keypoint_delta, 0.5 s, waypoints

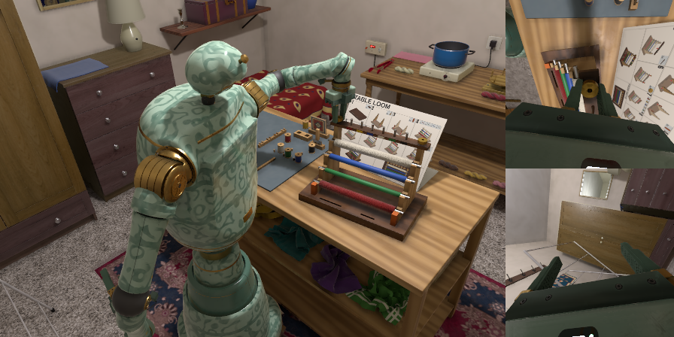R -531 981 860, -52 -40 75, 10 85 52, 110. L 285 699 1345, -1 100 0, 85 1 53, 27. Base. Camera 1767, -4 56 83, 100 7 0

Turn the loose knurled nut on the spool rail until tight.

R500500499499500501501500501 L500499500477500463523500535
